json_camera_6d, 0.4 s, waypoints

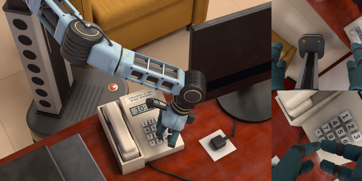R 75 133 1319, -32 64 69, 14 -69 71, 0, tips 1 1 132, 19 13 106, -19 12 106, -19 -12 106. L 134 -352 1286, 2 60 80, -26 78 -57, 112, tips 19 66 131, 19 -66 131, -19 -66 131, -19 66 131. Camera 1224, -2 -60 -80
{"right": {"position": [0.075, 0.133, 1.319], "rotation": [-0.936, -0.326, -0.136, 0.139, -0.694, 0.707], "gripper": 0.000, "thumb": [0.001, 0.001, 0.132], "index": [0.019, 0.013, 0.106], "middle": [-0.019, 0.012, 0.106], "ring": [-0.019, -0.012, 0.106]}, "left": {"position": [0.134, -0.352, 1.286], "rotation": [0.966, 0.196, -0.170, -0.258, 0.777, -0.574], "gripper": 0.112, "thumb": [0.019, 0.066, 0.131], "index": [0.019, -0.066, 0.131], "middle": [-0.019, -0.066, 0.131], "ring": [-0.019, 0.066, 0.131]}}

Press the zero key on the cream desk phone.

{"right": {"position": [0.049, 0.087, 1.247], "rotation": [-0.935, -0.327, -0.137, 0.139, -0.694, 0.707], "gripper": 0.000, "thumb": [0.001, 0.001, 0.132], "index": [0.019, 0.012, 0.106], "middle": [-0.019, 0.012, 0.106], "ring": [-0.019, -0.012, 0.106]}, "left": {"position": [0.134, -0.352, 1.286], "rotation": [0.966, 0.195, -0.170, -0.258, 0.777, -0.574], "gripper": 0.112, "thumb": [0.019, 0.066, 0.131], "index": [0.019, -0.066, 0.131], "middle": [-0.019, -0.066, 0.131], "ring": [-0.019, 0.066, 0.131]}}
